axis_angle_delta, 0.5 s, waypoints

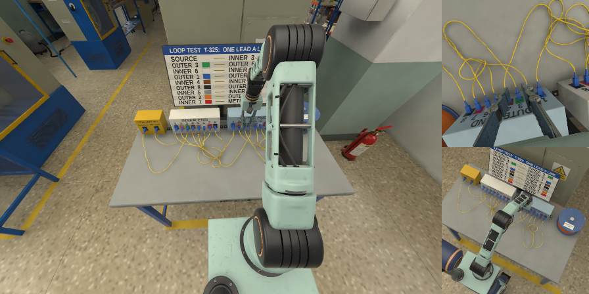R 605 -49 116, 3 0 -100, 0 100 0, 33. Base. Camera -5 131 701, 61 -3 -79, -5 -100 0

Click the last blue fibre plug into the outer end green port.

position: -11.3 1.1 7.4; rotation: 0.04 1.00 0.07 0.4; gripper: 6.0
base: 0.0 0.0 0.0
